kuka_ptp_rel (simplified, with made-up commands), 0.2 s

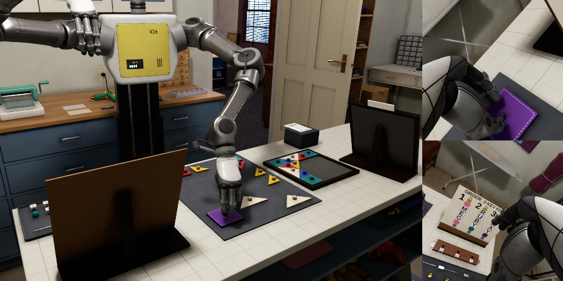R joints 73 72 -29 115 -102 102 -126, 531 -241 1318, 0 0 -100, 100 0 0, 104, tips 9 -10 133, 25 112 135, 7 113 135, -11 113 131. L joints 73 29 -103 71 41 -37 83, 782 69 868, 0 0 -100, -98 18 0, 24, tips 15 -30 134, 26 -71 136, 7 -71 135, -11 -43 71. Torso joints 825. Base. Camera 1603 -327 1423, -86 37 -35, 39 92 0

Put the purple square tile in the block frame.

L: PTP_REL {A1 -0.14, A2 0.07, A3 0.01, A4 -0.05, A5 -0.12, A6 0.10, A7 -0.02}
